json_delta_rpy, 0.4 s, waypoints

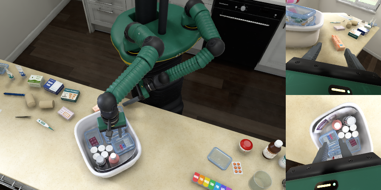R 465 -547 224, 0 0 -100, -29 -96 0, 36. L 206 -375 71, -24 -91 -34, -97 25 0, 75. Base. Camera 963 -696 1223, -50 30 -81, 52 85 -1

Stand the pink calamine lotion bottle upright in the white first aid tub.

{"done": true}
